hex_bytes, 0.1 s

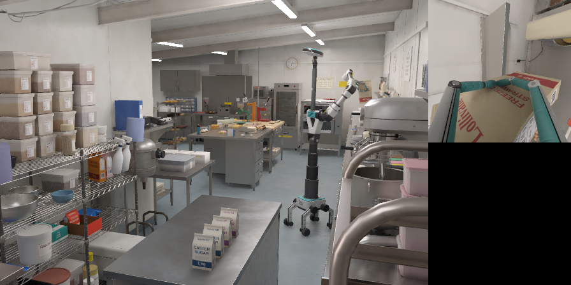R 1809 166 4816, 80 56 -21, -34 72 61, 40, tips 0 -15 194, 6 -6 192, -47 29 199. Base. Camera 1199, 0 16 99, 100 0 0

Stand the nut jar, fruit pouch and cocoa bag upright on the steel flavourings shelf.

800800800800800800DB58008008008008008008008008008578237FE
